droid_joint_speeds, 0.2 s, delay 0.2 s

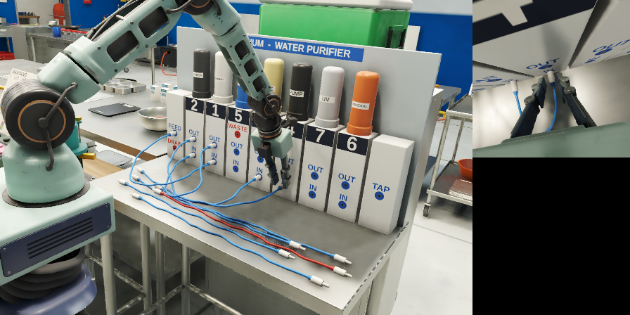R joints 21 47 8 95 6 13 -22, 659 -142 74, 43 0 -90, 0 -100 1, 26. Torso joints 439. Base. Camera -316 -682 563, 76 55 -36, 60 -80 5

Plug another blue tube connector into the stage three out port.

[0.28, -0.45, 0.39, 0.43, -0.06, 0.11, -0.36, 0.84, 0.000, 0.000, 0.000, 0.00]
